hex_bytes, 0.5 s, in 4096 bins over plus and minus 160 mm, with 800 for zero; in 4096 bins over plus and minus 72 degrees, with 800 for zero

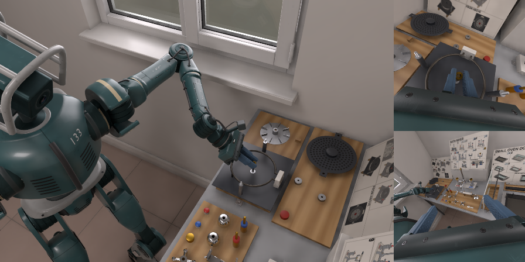R -433 536 223, 88 47 8, 4 10 -99, 110. L 134 890 667, 73 64 -22, -29 1 -96, 16. Base. Camera 994, -4 74 68, 100 6 0

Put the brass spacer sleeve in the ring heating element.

8008008008008008000007CE80382B800800800FFF800800800
